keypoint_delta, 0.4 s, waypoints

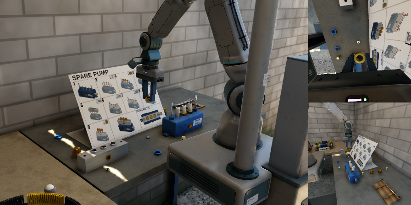R -5 407 1229, 0 100 1, -70 -1 71, 31. Base. Camera 587, 1 33 94, 100 -4 0

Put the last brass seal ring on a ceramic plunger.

R614505564497500505505501496 B500500500
